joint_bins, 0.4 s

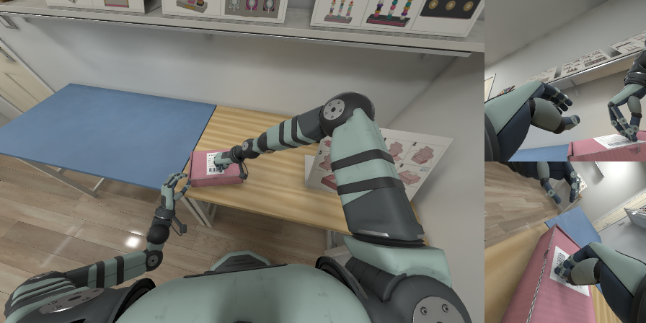R joints 110 7 31 94 -11 -3 -70, 499 46 86, 6 14 -99, 31 94 15, 0, tips 11 42 102, 18 40 105, 3 42 105, -10 42 102. L joints 18 57 95 112 -72 -15 -109, 430 171 146, 76 -63 -17, -42 -26 -87, 19, tips 13 -23 104, 17 -56 105, 3 -55 105, -11 -56 102. Torso joints 772. Base. Head -6 55. Camera 124 -5 675, 57 -6 -82, -10 -99 0

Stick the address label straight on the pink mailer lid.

119 122 129 98 128 108 132 0 127 123 130 129 131 129 127 130 129 128 128 128 128 128 128 127 128 128 129 60 128 128 128 128 128 128 128 128 128 128 128 128 128 128 128 128 128 128
